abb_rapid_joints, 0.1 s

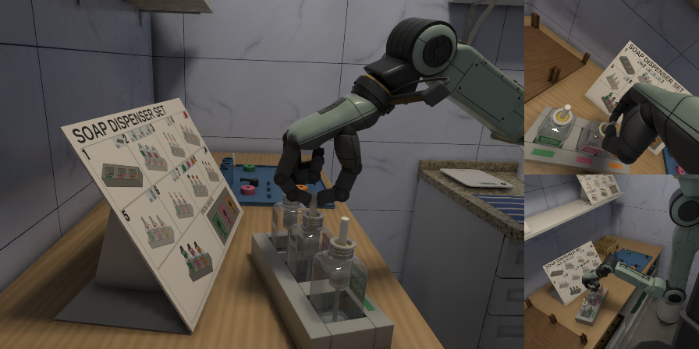R joints -41 -9 125 -11 -77 17, 419 269 150, 4 3 -100, 92 39 5, 0, tips 23 41 129, 25 66 131, 8 53 80, -13 50 71. Torso joints 755. Base. Camera 295 766 341, 36 -89 -28, -92 -39 4
MoveAbsJ [-41.0,-9.3,124.5,-11.0,-76.6,16.7], vmax, fine, tool0;
g_MoveTo 0.0;
Set_thumb [22.7,41.1,128.5];
Set_index [24.7,66.1,130.9];
Set_middle [8.3,53.0,80.3];
Set_ring [-13.5,49.7,71.5];
Set_torso [754.6];
Set_base [0.0,0.0,0.0];

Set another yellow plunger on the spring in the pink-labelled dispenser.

MoveAbsJ [-41.0,-9.2,124.2,-11.0,-76.4,16.8], vmax, fine, tool0;
Set_thumb [22.7,40.6,128.0];
Set_index [24.7,67.1,130.9];
Set_middle [8.2,52.5,80.6];
Set_ring [-13.5,49.8,71.4];
Set_base [0.1,0.0,0.0];
